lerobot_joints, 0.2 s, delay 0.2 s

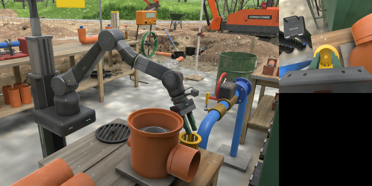R joints -10 57 49 -12 46 23, 842 43 112, 49 -6 -87, -12 -99 0, 34. Torso joints 387. Base. Camera 1155 -741 577, -56 75 -35, 80 60 1
{"j1.pos": -10.3, "j2.pos": 57.1, "j3.pos": 49.1, "j4.pos": -12.0, "j5.pos": 45.6, "j6.pos": 23.5, "grip.pos": 31, "t1.pos": 386.7, "forward.pos": 0.0, "left.pos": 0.0, "turn_left.pos": 0.0}

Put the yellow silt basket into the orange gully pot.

{"j1.pos": -10.2, "j2.pos": 58.5, "j3.pos": 50.8, "j4.pos": -12.7, "j5.pos": 42.6, "j6.pos": 24.3, "grip.pos": 31, "t1.pos": 386.8, "forward.pos": 0.0, "left.pos": 0.0, "turn_left.pos": 0.0}
